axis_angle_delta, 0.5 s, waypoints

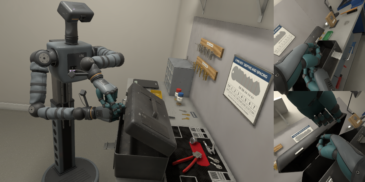R 543 -1 182, 33 94 5, 88 -33 35, 0, tips 33 78 94, 29 110 122, 5 40 64, -10 37 58, -22 37 55. L 559 -114 209, 24 4 -97, -96 -10 -25, 0, tips 33 -78 95, 29 -109 121, 5 -41 64, -10 -38 59, -22 -37 55. Camera 1160 -601 633, -62 68 -39, 70 70 10

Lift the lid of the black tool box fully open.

right position: 2.8 2.1 4.8; rotation: -0.35 -0.39 0.85 6.3; thumb: 0.0 0.0 0.0; index: 0.0 0.0 0.0; middle: 0.0 0.0 0.0; ring: 0.0 0.0 0.0; little: 0.0 -0.1 0.0
left position: 2.2 6.8 4.7; rotation: 0.01 -0.21 0.98 7.3; thumb: 0.0 -0.1 0.0; index: 0.0 0.0 0.0; middle: 0.0 0.0 0.0; ring: 0.0 0.1 0.1; little: 0.0 0.1 0.0
